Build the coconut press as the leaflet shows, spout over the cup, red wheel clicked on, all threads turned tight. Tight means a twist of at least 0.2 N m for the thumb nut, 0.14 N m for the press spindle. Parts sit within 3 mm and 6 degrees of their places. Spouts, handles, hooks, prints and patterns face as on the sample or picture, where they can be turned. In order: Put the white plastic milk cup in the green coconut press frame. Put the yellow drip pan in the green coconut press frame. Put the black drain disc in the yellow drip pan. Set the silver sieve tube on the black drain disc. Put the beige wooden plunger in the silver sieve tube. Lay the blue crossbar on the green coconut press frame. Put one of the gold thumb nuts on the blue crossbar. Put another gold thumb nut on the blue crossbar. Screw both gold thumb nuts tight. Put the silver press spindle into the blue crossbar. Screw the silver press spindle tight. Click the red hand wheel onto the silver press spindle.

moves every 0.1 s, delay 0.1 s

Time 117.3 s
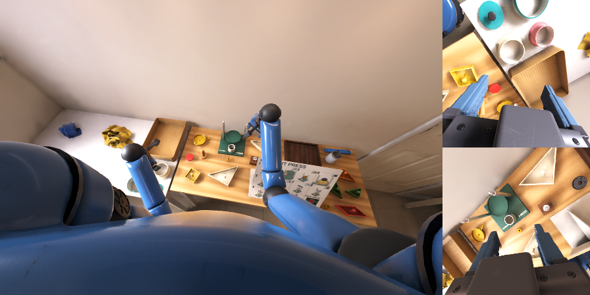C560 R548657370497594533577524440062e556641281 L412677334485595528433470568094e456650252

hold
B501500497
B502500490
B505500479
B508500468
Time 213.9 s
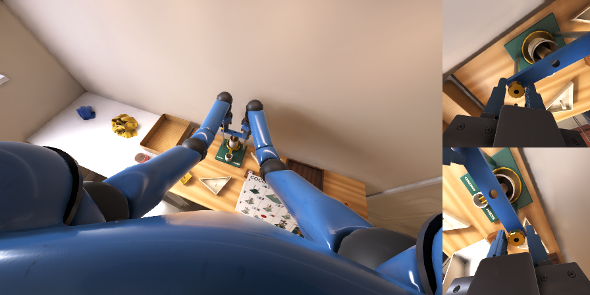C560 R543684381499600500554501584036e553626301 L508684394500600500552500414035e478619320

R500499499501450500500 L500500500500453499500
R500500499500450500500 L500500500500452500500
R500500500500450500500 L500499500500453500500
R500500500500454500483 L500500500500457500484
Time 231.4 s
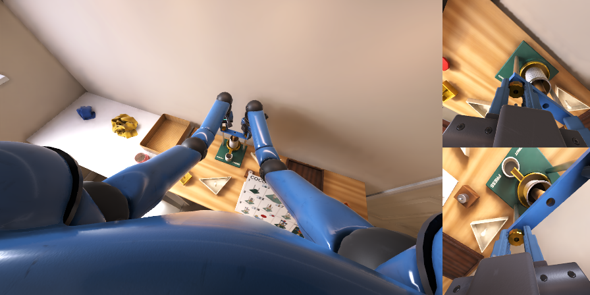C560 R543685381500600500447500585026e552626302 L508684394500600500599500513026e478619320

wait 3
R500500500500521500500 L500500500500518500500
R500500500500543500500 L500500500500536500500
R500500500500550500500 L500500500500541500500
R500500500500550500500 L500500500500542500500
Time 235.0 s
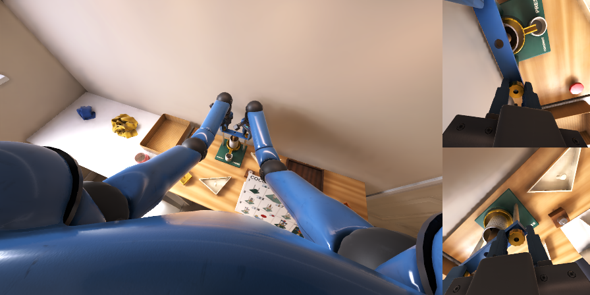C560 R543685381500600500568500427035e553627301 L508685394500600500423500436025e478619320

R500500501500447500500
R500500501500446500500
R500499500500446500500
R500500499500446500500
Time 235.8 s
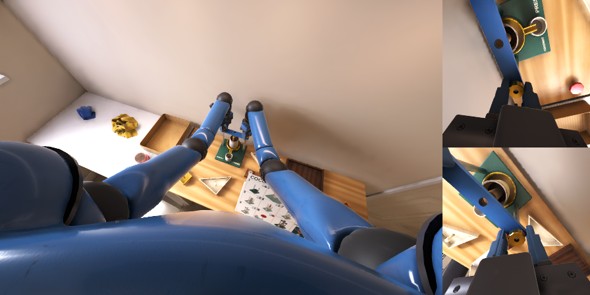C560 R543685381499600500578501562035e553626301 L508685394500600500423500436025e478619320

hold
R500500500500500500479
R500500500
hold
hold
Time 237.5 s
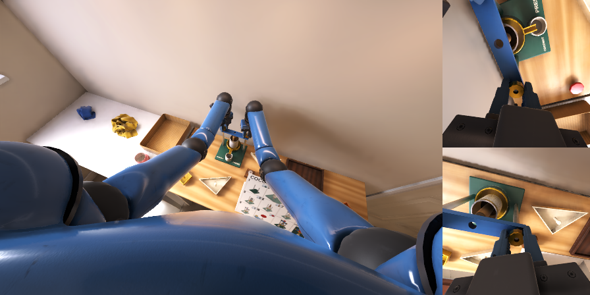C560 R543685381500600500600500494026e552626301 L508685394500600500423500436025e478619320

R500500500500532500500
hold
hold
hold
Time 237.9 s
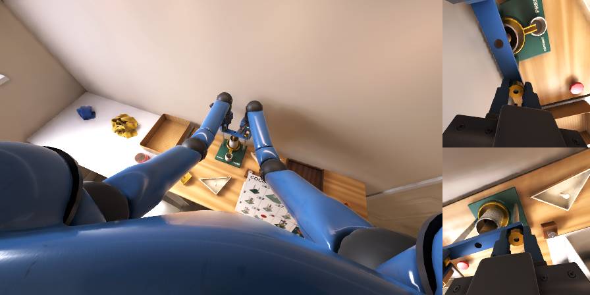C560 R543685381500600500586500449026e552626301 L508685394500600500423500436025e478619320

R500500500500501500510
hold
hold
hold
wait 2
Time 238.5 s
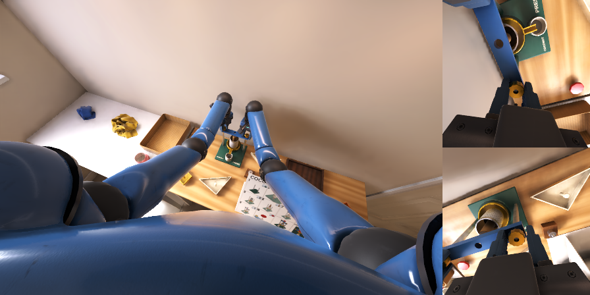C560 R543685381500600500586500448035e552626301 L508685394500600500423500436025e478619320

R500500500500488500500
R500500500500466500500
R500499500500451500500
R500499500500447500500
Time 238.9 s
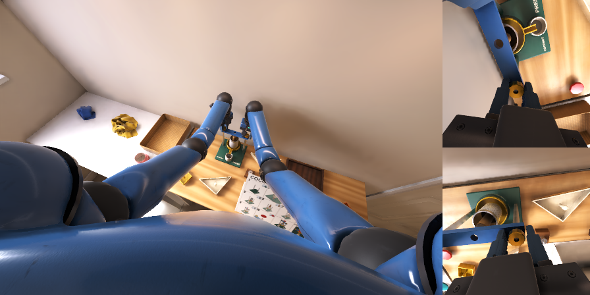C560 R543685381500600500598500481035e552627301 L508685394500600500423500436025e478619320

R500500500500446500500
R500500501500446500500
R500500501500446500500
R500500500500446500500
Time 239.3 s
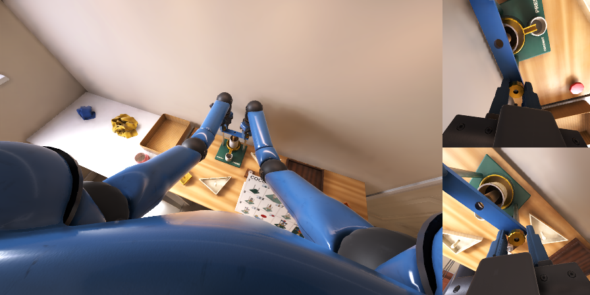C560 R543685381500600500581500559035e553627301 L508685394500600500423500436025e478619320

R500500500500459500500
R500500500500481500500
hold
hold
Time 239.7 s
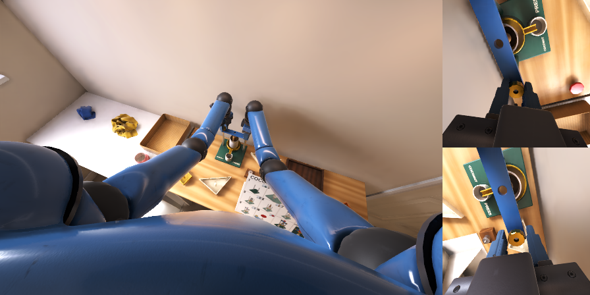C560 R543685381500600500544500590035e553626302 L508685394500600500423500436025e478619320

R500500500500500500479
hold
hold
hold
hold
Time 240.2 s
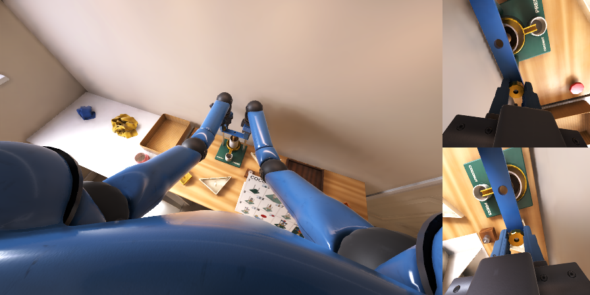C560 R543685381500600500544500590026e553626301 L508685394500600500423500436025e478619320

hold
R500500500500512500500
R500500500500534500500
R500500500500550500500
R500500500500555500500
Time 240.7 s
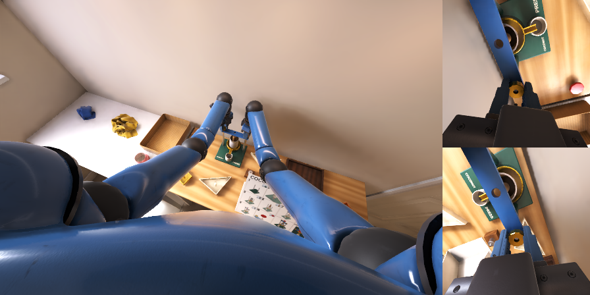C560 R543685381500600500563500578026e553627301 L508685394500600500423500436025e478619320

R500500500500542500500
R500500500500520500500
hold
hold
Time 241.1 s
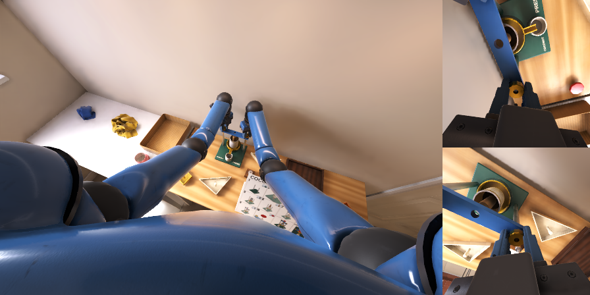C560 R543685381500600500595500531026e552627301 L508685394500600500423500436025e478619320

R500500500500524500500
R500500500500543500500
R500500500500531500500
R500500500500511500500
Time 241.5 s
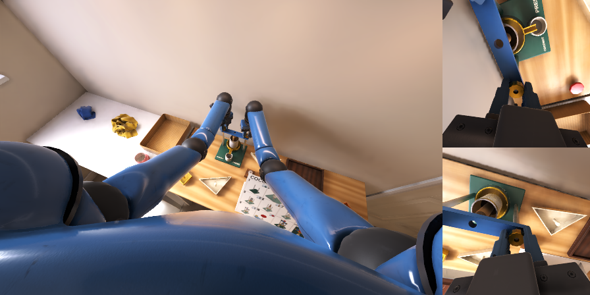C560 R543685381500600500600500498026e552627301 L508685394500600500423500436025e478619320

hold
hold
R500500500500517500500
R500500500500530500500
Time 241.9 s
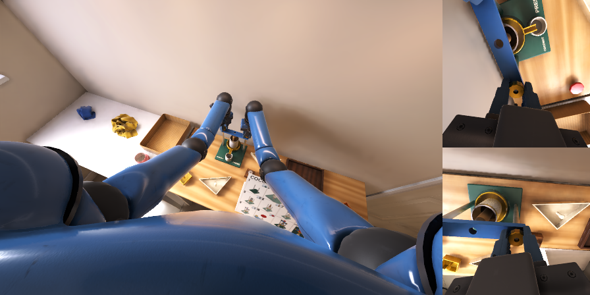C560 R543685381500600500599500489025e552627301 L508685394500600500423500436025e478619320

R500500500500522500500
hold
hold
R500500500500501500511 L500501500500501500511
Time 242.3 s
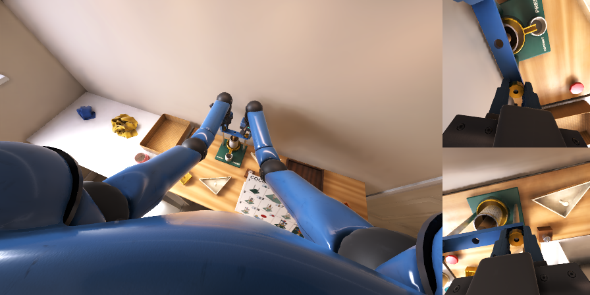C560 R543685381500600500593500462026e552627301 L508685394500600500423500436025e478619320

hold
hold
hold
hold
hold
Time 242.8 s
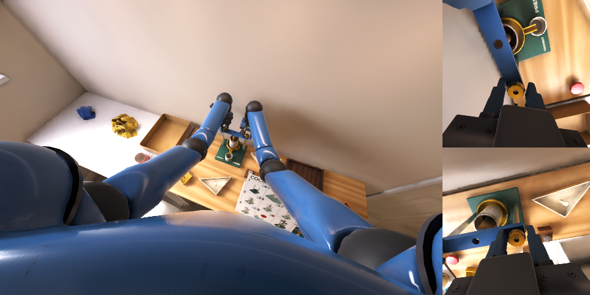C560 R543685381500600500592500462037e552627301 L508685394500600500422500437036e478619320

R500497499
R500486499
R502475499502500500500 L500497500
R510470495507500500500 L500488500
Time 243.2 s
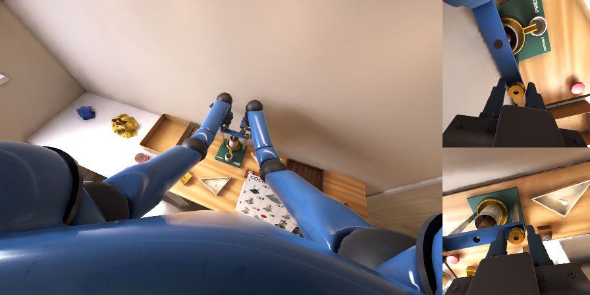C560 R543682381500600500592500461037e552627301 L508685394500600500422500437036e478619320

R519470489512500500500 L501478498500499500500
R527470483516500500500 L505475491502497499500
R533470479516500499540 L511478483505495498500
R536471476512500498540 L517489475508493496500
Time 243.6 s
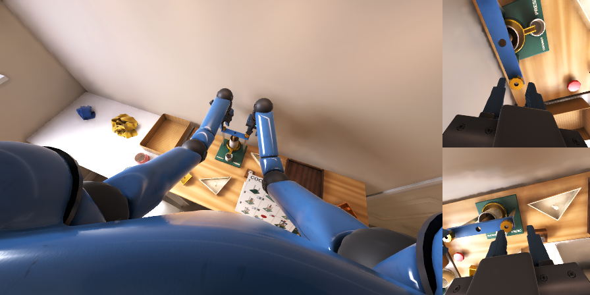C560 R550669376500598517592507462037e556635290 L509677393501600502424502435036e478621317

R537472474509500497540 L522499471511492493500
R537472474508500497540 L522507471511491491500
R535472476508500497540 L522512471510490490500
R528478480507500497539 L525516469507489490500
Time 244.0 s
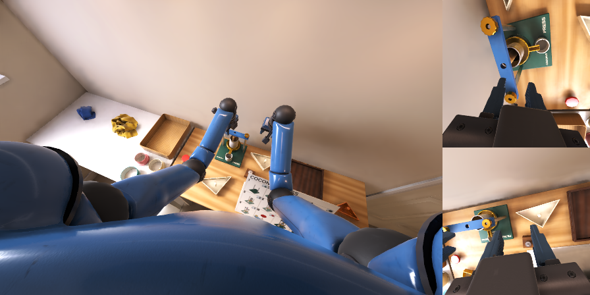C560 R566656366503594533593510463055e561642278 L517675382509598517433519428036e476634302

R520485485506501498500 L527519466504488491518
R511492492 L527522465500487492500
L527525465496487494500
L527527467494487495500
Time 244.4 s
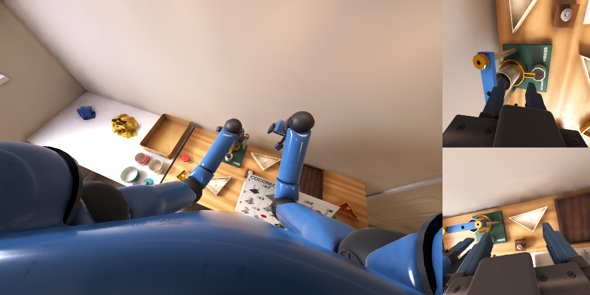C560 R575649359505591542593511464094e564644272 L529683367518595527451532419039e474642287

L526527468493487496500
R500500501 L524527469491488499500
L522527470489489503500
L519526473488490507500
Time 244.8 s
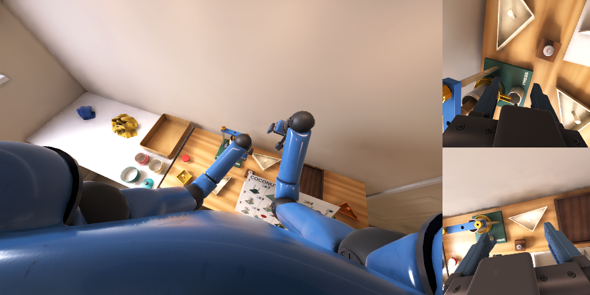C560 R575649359506591541593511464094e564644272 L541696352518596520470525408054e476643282

L517526475488491508500
L517530477489491508500
L515533480492492508500
L509529487495495505500
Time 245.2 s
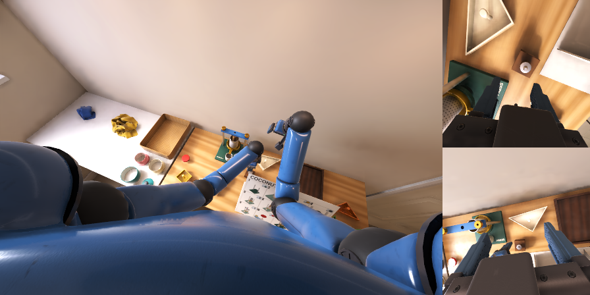C560 R575649359506591541593511464094e564644272 L549709341504600504483505402054e487638286

L503523494498497501500
L500513498
hold
hold
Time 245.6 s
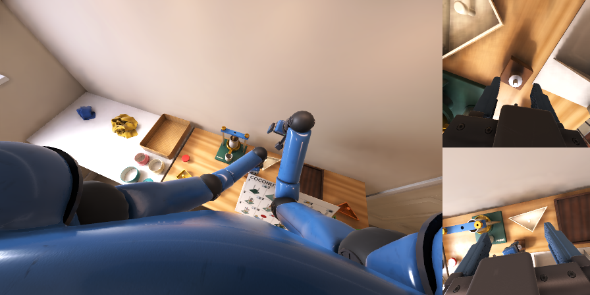C560 R575649359506591541593511464094e564644272 L551719337500600500488500401054e493634289

hold
L500511501
L500521501
L499522501
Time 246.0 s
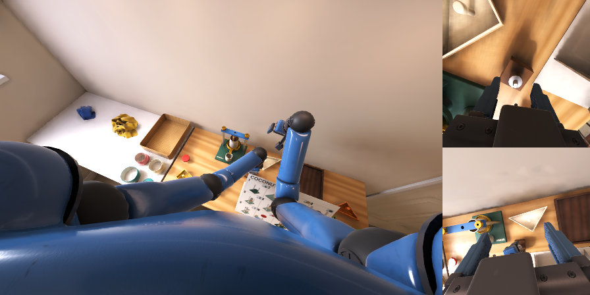C560 R576649359506591541593511464094e564644272 L552721338500600500488500401054e494633290

L500517501500500500465
L500509500
L500503499
hold
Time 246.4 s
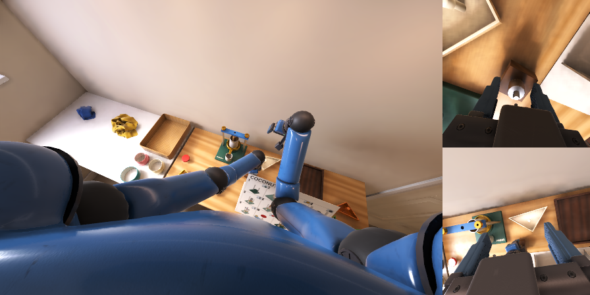C560 R575649359506591541593511464094e564644272 L551728338500600500488500401049e498629294

hold
hold
hold
L500499500500500500492
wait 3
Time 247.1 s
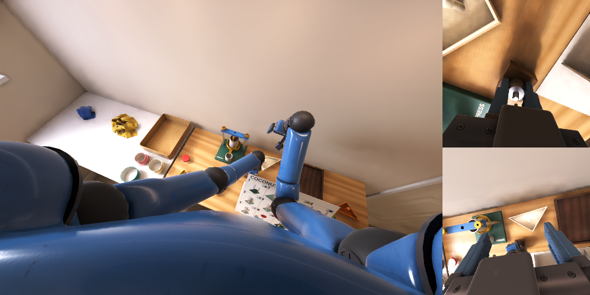C560 R575649359506591541593511464094e564644272 L551729337500600500488500401027e498629294

L500487500
L500473501
L498462504501496499500
L495456507503491497500
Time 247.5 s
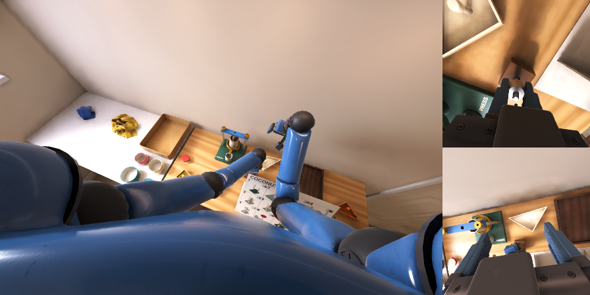C560 R575649359506591541593511464094e564644272 L551721338500600500489500401027e494632291

L492460511505488494500
L491466515506487492500
L491470517506487491500
L490472519506486491500
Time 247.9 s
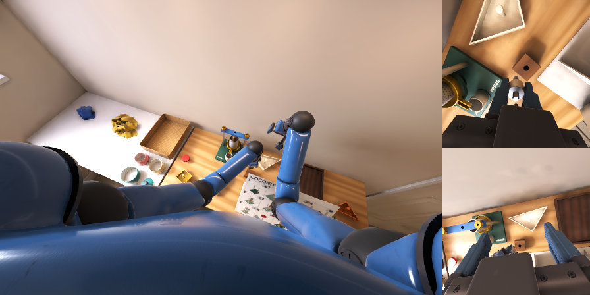C560 R576649359506591541593511464094e564644272 L548704344510599509508508401027e485640285

L489473520505485492500
L489473520504485493500
L488472521502484495500
L487472523500483496500
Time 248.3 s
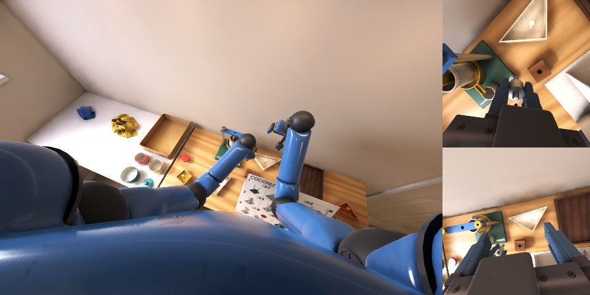C560 R575649359506591541593511464094e564644272 L543692352518596519531513406027e478642283

L486472524499483497500
L486474525498483498500
L487476526496483499500
L486477525494484501500
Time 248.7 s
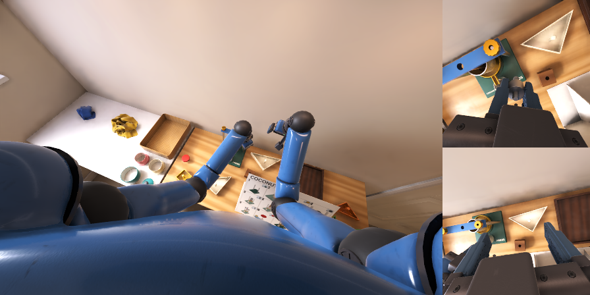C560 R575649359506591541593511464094e564644272 L537680363517596521556509417027e478641288

L486480524493485503500
L487482524492486504500
L488485525490487505500
L488488527490487505500
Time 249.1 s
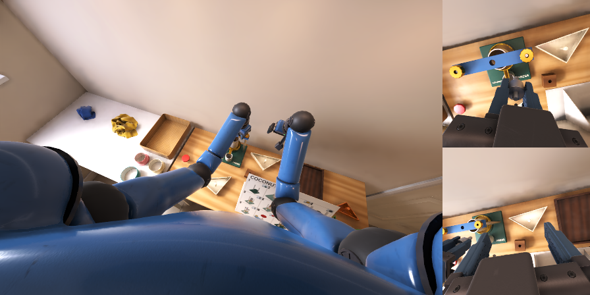C560 R575649359506591541593511464094e564644272 L530671374508599512573502432027e482633300

L489496528492488505500
L490504527493489504500
L493512518496492502500
L497516508499495501500
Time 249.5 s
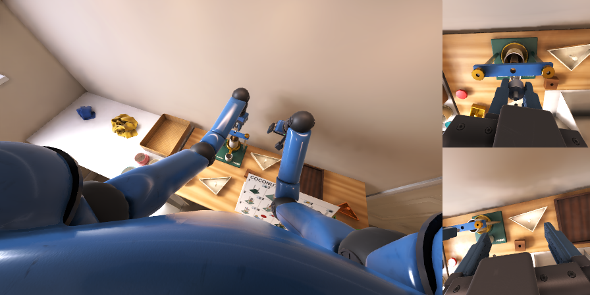C560 R575649359506591541593511464094e564644272 L526671386501600500584500446027e486620315

L499511502
hold
L500499499
hold
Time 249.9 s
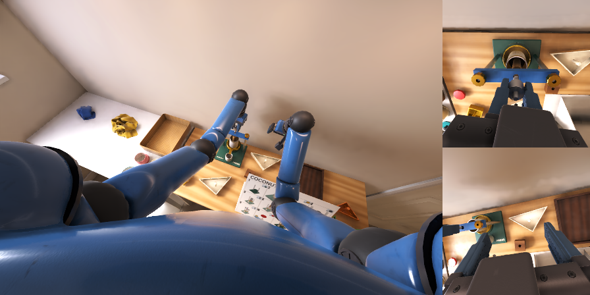C560 R575649359506591541593511464094e564644272 L525675388500600500586500448027e487618318

hold
L500501500
L500503499
L500504499
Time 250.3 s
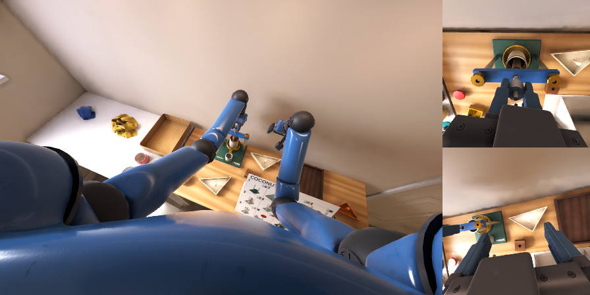C560 R575649359506591541593511464094e564644272 L525676387500600500585500448027e487618317

L500503499
L500502499
L500502500500503500500
L500502499500521500500
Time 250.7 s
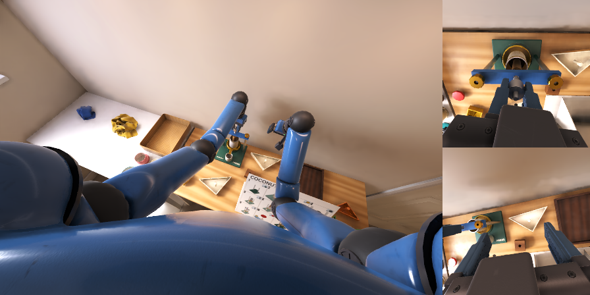C560 R576649359506591541593511464094e564644272 L525678387500600500585500448027e487618317

L500502499500540500500
L500502499500548500500
L500502499500550500500
L500502499500550500500
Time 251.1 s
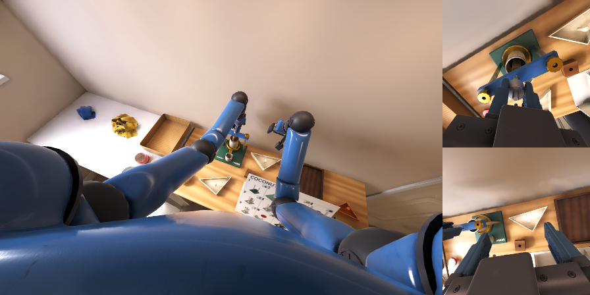C560 R576649359506591541593511464094e564644272 L525678388500600500541500409027e487618317

L501502499500550500500
L501502499500551500500
L500501499500551500500
L500501499500550500500
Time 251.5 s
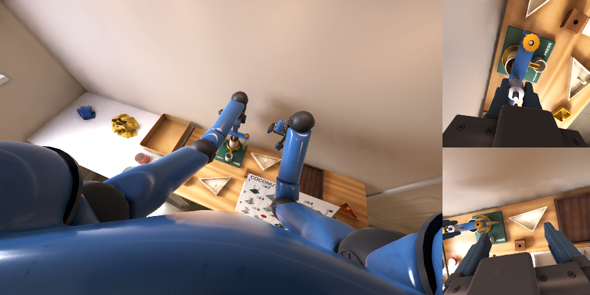C560 R576649359506591541593511464094e564644272 L525678388500600500466500406027e487618318

L500501499500550500500
L500501499500550500500
L500501499500546500500
L501501499500528500500
